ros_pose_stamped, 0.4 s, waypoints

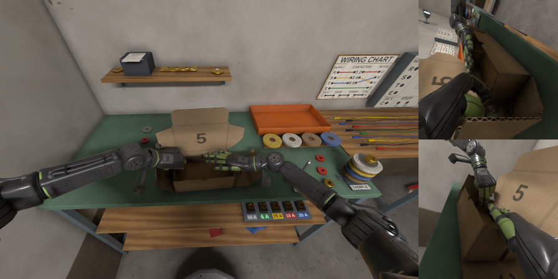R 491 -77 10, 1 53 -85, 39 78 49, 27, tips 55 104 74, 26 140 101, 4 153 102, -17 145 98, -40 122 84. L 518 114 49, 52 2 -85, -4 100 0, 3, tips 13 -35 124, 23 -53 125, 6 -53 125, -10 -43 56, -22 -42 51. Base. Camera 101 -3 595, 72 -3 -69, -5 -100 0
right_pose: {position: {x: 0.4907, y: -0.0770, z: 0.0104}, orientation: {x: -0.192, y: -0.942, z: -0.272, w: 0.051}}
right_gripper: {position: 0.0275}
right_thumb: {thumb_x: 0.0548, thumb_y: 0.1043, thumb_z: 0.0744}
right_index: {index_x: 0.0263, index_y: 0.1404, index_z: 0.1008}
right_middle: {middle_x: 0.0043, middle_y: 0.1531, middle_z: 0.1020}
right_ring: {ring_x: -0.0175, ring_y: 0.1451, ring_z: 0.0976}
right_little: {little_x: -0.0404, little_y: 0.1222, little_z: 0.0843}
left_pose: {position: {x: 0.5183, y: 0.1145, z: 0.0490}, orientation: {x: -0.020, y: 0.962, z: 0.007, w: 0.271}}
left_gripper: {position: 0.0031}
left_thumb: {thumb_x: 0.0130, thumb_y: -0.0350, thumb_z: 0.1236}
left_index: {index_x: 0.0234, index_y: -0.0530, index_z: 0.1252}
left_middle: {middle_x: 0.0061, middle_y: -0.0530, middle_z: 0.1254}
left_ring: {ring_x: -0.0103, ring_y: -0.0427, ring_z: 0.0556}
left_little: {little_x: -0.0220, little_y: -0.0415, little_z: 0.0508}
base: {forward: 0.0000, left: 0.0000, turn_left: 0.000}

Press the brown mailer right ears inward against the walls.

right_pose: {position: {x: 0.4887, y: -0.0780, z: -0.0018}, orientation: {x: -0.196, y: -0.939, z: -0.277, w: 0.062}}
right_gripper: {position: 0.0279}
right_thumb: {thumb_x: 0.0528, thumb_y: 0.1049, thumb_z: 0.0750}
right_index: {index_x: 0.0265, index_y: 0.1432, index_z: 0.0972}
right_middle: {middle_x: 0.0043, middle_y: 0.1532, middle_z: 0.1024}
right_ring: {ring_x: -0.0180, ring_y: 0.1448, ring_z: 0.0982}
right_little: {little_x: -0.0404, little_y: 0.1223, little_z: 0.0858}
left_pose: {position: {x: 0.5076, y: 0.1144, z: 0.0808}, orientation: {x: -0.022, y: 0.963, z: 0.006, w: 0.267}}
left_gripper: {position: 0.0358}
left_thumb: {thumb_x: 0.0144, thumb_y: -0.0213, thumb_z: 0.1241}
left_index: {index_x: 0.0229, index_y: -0.0713, index_z: 0.1252}
left_middle: {middle_x: 0.0061, middle_y: -0.0723, middle_z: 0.1254}
left_ring: {ring_x: -0.0102, ring_y: -0.0408, ring_z: 0.0631}
left_little: {little_x: -0.0212, little_y: -0.0399, little_z: 0.0568}
base: {forward: -0.0001, left: 0.0000, turn_left: 0.000}
